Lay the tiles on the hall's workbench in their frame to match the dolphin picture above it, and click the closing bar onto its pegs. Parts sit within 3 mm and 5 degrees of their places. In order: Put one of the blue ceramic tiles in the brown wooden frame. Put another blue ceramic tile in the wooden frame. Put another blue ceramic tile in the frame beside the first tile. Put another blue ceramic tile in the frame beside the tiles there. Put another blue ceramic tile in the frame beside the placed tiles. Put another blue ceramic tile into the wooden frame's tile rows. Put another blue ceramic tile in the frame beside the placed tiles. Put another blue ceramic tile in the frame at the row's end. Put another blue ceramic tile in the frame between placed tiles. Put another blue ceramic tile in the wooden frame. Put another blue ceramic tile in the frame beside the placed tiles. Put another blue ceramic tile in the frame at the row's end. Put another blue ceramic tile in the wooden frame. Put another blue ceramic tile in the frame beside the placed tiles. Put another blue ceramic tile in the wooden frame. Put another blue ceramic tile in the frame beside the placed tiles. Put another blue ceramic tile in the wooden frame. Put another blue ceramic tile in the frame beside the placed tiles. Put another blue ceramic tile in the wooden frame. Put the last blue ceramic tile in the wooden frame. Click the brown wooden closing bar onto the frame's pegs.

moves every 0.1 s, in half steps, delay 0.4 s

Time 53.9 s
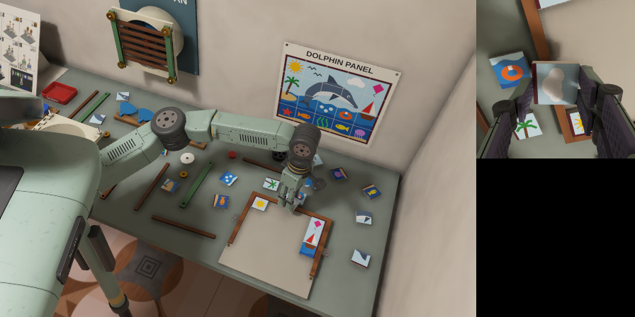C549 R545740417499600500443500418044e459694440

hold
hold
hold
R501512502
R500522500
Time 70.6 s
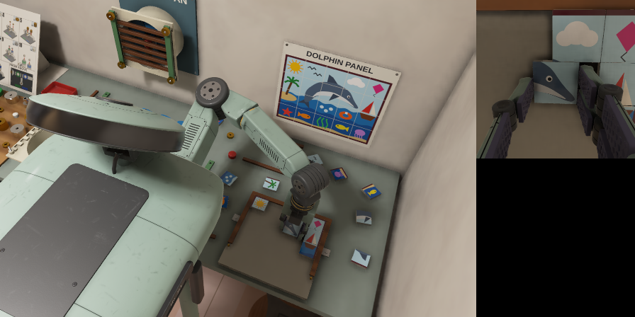C549 R545749400498600507592505461046e487685464

R496498502491500480500
R497496503489500476500
R503496501488500479500
R512496497488500488500
R521498493489502496500
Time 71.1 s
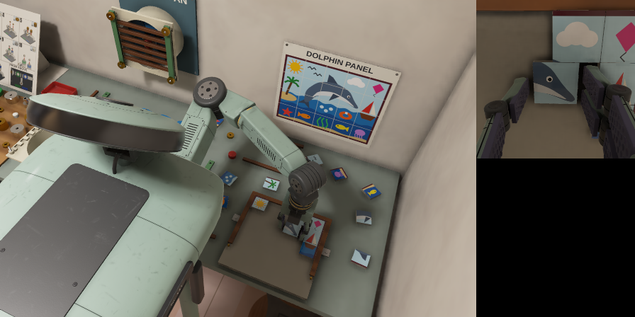C549 R544749400502600505592500461054e484686465

R526500490493502499500
R523502492496500500500
R515500495
R507500497
hold
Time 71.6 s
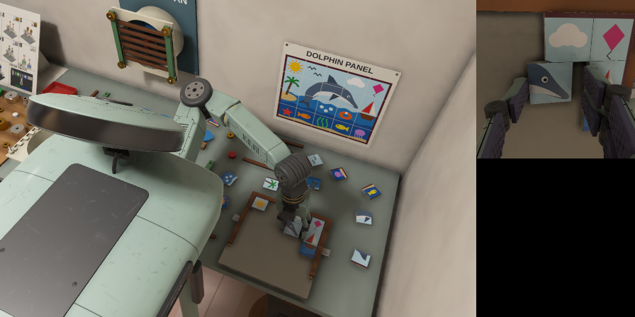C549 R546748400516599496591484462054e476691470

hold
R496478502500502500500e496500502
R494460511502508499500
R503458540506534499500
R516472570511564500500
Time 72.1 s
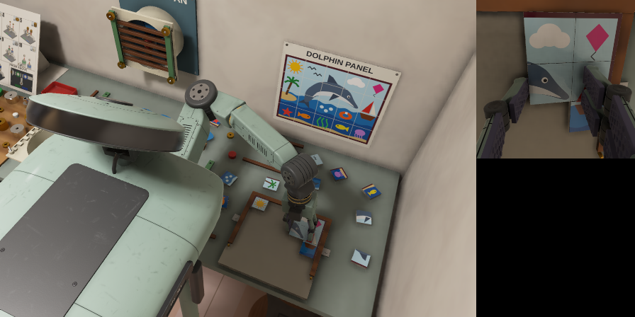C549 R550748399516599494591483462055e479692469

R530486594514588502500
R532496604517598503500
R534500608516604506500e506542508
R531500607514604507500e511534504
R534502608515606509500e518528501
